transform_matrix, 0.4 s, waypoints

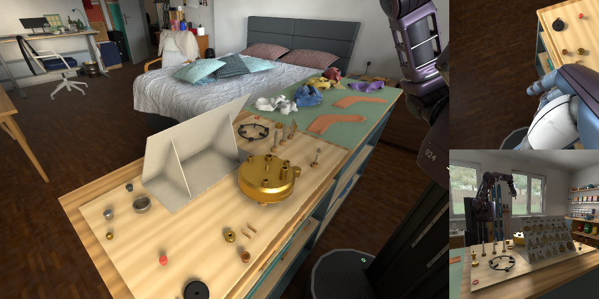R 300 150 461, -54 45 -71, 82 8 -56, 61, tips 13 -11 103, 13 89 104, 5 36 63, -9 34 56, -18 32 50. Base. Camera 675 428 573, -1 -82 -58, -100 2 -1
matrix: 0.193 0.821 -0.537 0.300 0.890 0.084 0.447 0.150 0.412 -0.565 -0.715 0.461; gripper: 0.061; thumb: 0.013 -0.011 0.103; index: 0.013 0.089 0.104; middle: 0.005 0.036 0.063; ring: -0.009 0.034 0.056; little: -0.018 0.032 0.050
base: 0.000 0.000 0.000

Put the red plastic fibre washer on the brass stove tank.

matrix: 0.544 0.467 -0.697 0.336 0.686 0.232 0.690 0.129 0.484 -0.853 -0.194 0.476; thumb: 0.013 -0.010 0.103
